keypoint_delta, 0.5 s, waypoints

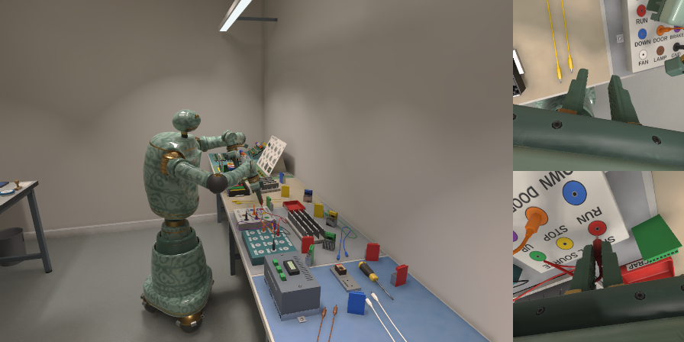R 20 637 1579, 30 95 -1, 3 0 100, 10. L -113 508 1739, 26 93 -25, -17 -22 -96, 27. Base. Camera 730, 0 28 96, 100 1 0

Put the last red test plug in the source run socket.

R500500500501500510500500490 L484484513453526561426505564 B500500500
